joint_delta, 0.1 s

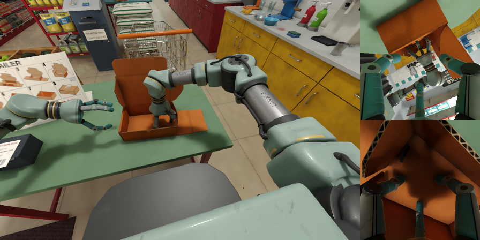R joints 89 14 -106 82 -114 87 134, 533 -36 17, 0 1 -100, 3 100 1, 74, tips 0 -45 147, 39 22 147, -39 22 147. L joints 64 55 -67 89 -62 69 -3, 526 171 147, 7 -91 -41, 100 7 0, 89, tips 0 53 147, 46 -26 146, -45 -26 146. Torso joints 319. Base. Camera 98 -17 549, 62 -16 -77, -25 -97 0

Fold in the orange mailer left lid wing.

R493495492495493497503506t500499500i504502501m495502500 L501498499497499502499498t500498500i499501500m501501500 B500500500
